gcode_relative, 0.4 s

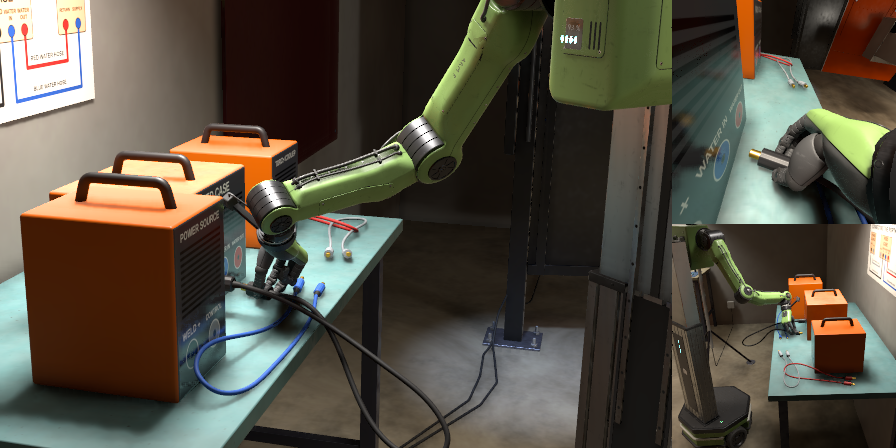R 324 -521 19, 21 -31 -93, -91 -40 -7, 20, tips 15 28 124, 24 63 126, 6 63 125, -10 41 59. Base. Camera 1077 921 588, -51 -82 -27, -85 52 1

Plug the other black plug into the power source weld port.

G91 G1 X-0.1 Y-0.3 Z40.2 A-2.7 B0.1 C0.4 S5.1
M100 (thumb) -0.5 -3.3 2.0
M100 (ring) 0.0 1.1 -2.1
